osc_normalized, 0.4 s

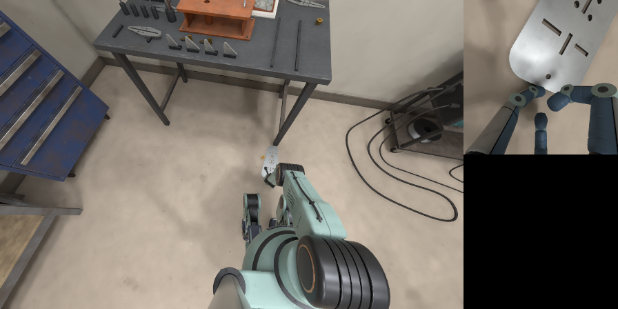R 365 -74 16, 24 -17 -95, -17 -98 13, 10, tips 0 0 146, 17 9 108, -16 10 108. Base. Camera 79 213 1242, 37 2 -93, 5 -100 0

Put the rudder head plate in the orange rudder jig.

[0.062, -0.013, 0.015, 0.000, 0.000, 0.000, 0.86, 0.000, 0.000, 0.000, 0.000, 0.000, 0.000, 0.000, 0.000, 0.000, 0.000, 0.000, 0.000]
